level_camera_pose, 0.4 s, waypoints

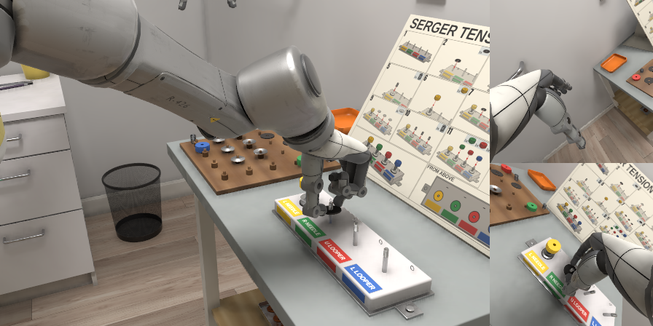R 108 355 617, -1 100 0, 78 0 63, 10, tips 17 32 122, 18 70 123, 7 48 73, -11 44 64. L -96 135 1251, 0 100 0, -97 0 -24, 104, tips 9 10 133, 25 -112 135, 6 -113 135, -11 -113 131. Base. Camera 1222, -2 41 91, 100 4 0
R527589404499600500578500563010t500500500i500500500m500500500r500500500 L476534563500600500403500476104t500500500i500500500m500500500r500500500 B500500500

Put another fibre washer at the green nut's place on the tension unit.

R527592404499600501578500563007t500502499i500497499
